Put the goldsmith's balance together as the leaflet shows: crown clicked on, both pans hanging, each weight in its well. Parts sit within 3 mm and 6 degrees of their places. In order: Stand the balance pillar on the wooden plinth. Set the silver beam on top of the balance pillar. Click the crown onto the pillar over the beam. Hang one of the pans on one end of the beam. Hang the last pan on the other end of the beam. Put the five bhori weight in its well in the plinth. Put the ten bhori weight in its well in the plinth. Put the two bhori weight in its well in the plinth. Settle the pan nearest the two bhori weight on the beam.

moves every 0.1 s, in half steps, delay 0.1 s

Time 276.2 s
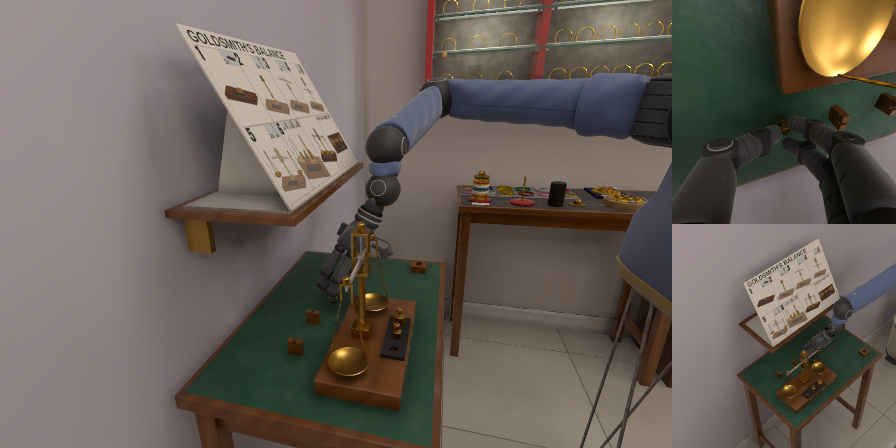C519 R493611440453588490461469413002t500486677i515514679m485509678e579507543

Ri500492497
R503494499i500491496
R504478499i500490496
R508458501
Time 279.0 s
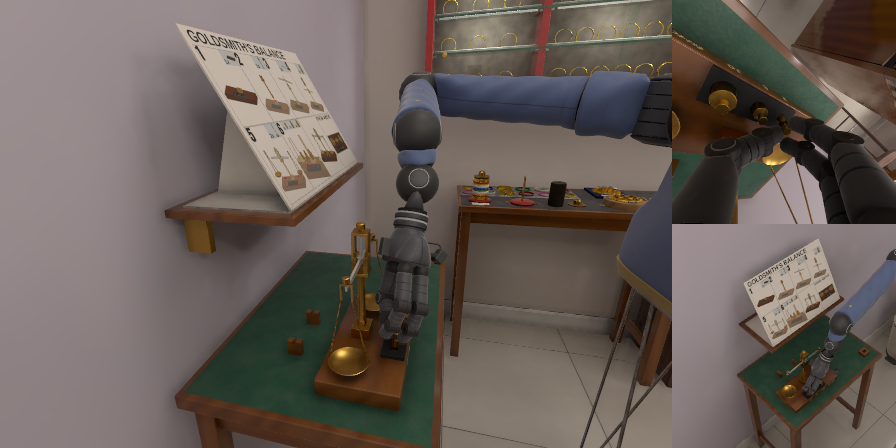C519 R520600385477587457531465412000t500489676i515514679m485506676e561503525

R497504497499500497500
R493508496498500495500
R495506496
R497502497
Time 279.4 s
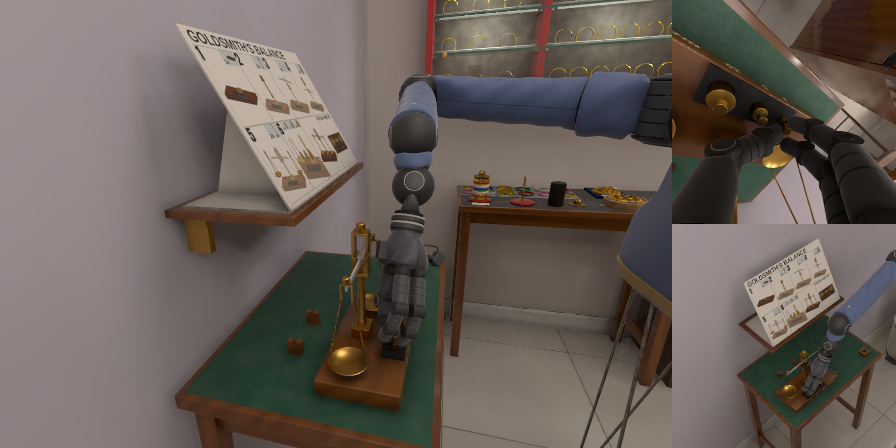C519 R520602384479587456531463412000t500489676i515514679m485506676e561505525

R501502496
R503504497
R501508498e502506505
R501508498e502506505
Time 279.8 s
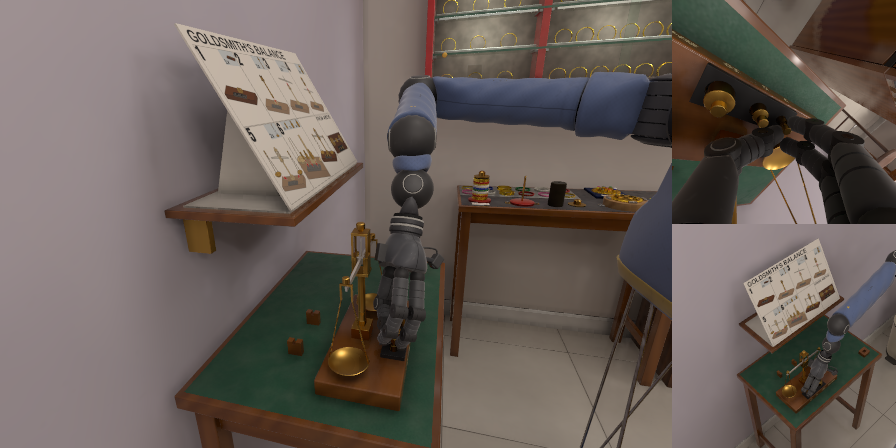C519 R519603384479587456531463412000t500489676i515514679m485506676e561506524

Re502504501
hold
R503502499t500505498
hold
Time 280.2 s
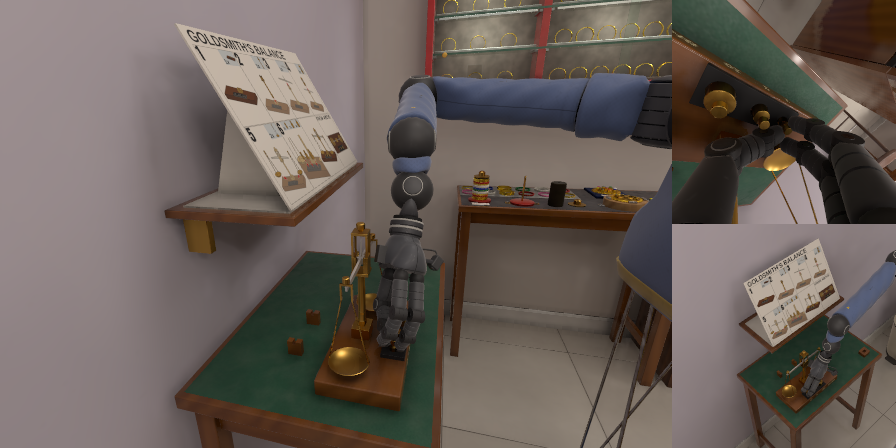C519 R519604384479587456531463412000t500490676i515515679m485506676e561505524

R501498498
hold
hold
Ri500488495
hold
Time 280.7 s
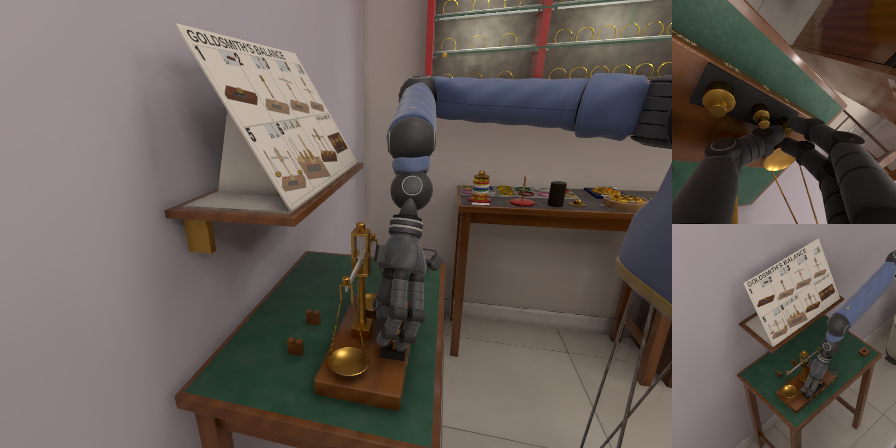C519 R519604384479587456531463412000t500489676i515514679m485506676e561505524

hold
Ri500490496
hold
Rt500505498
Rt500502499i500495498
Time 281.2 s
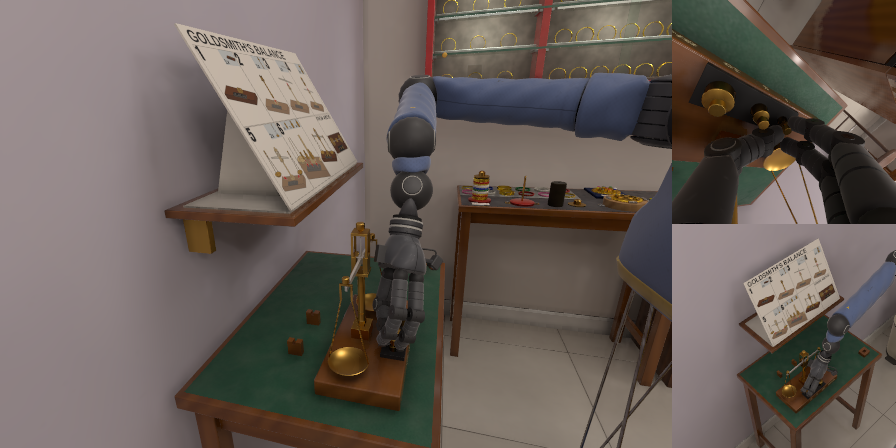C519 R519604384479587456531463412000t500489676i515514679m485506676e561505524

Rt500499500i500499500
Rt500498500i500501500m500502500
Rt500497500i500502500m500504500
Rt500496500i500503499m500505500
